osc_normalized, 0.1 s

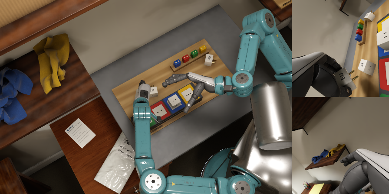R 423 126 1326, 35 89 -30, 93 -36 1, 96, tips 15 -12 123, 21 106 124, 4 106 125. L 626 72 977, 38 -10 -92, -35 90 -24, 38, tips 15 -19 124, 21 -72 125, 4 -72 125. Base. Camera 214 528 2421, 25 -29 -92, -83 -56 -4

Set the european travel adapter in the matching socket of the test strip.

[0.000, 0.000, 0.000, 0.000, 0.000, 0.000, -1.00, 0.000, 0.000, 0.000, 0.000, 0.000, 0.000, 0.000, 0.000, 0.000, -0.048, 0.001, 0.015, 0.024, -0.095, -0.057, 0.51, 0.000, 0.000, 0.000, 0.000, 0.000, 0.000, 0.000, 0.000, 0.000, 0.000, 0.000, 0.000]
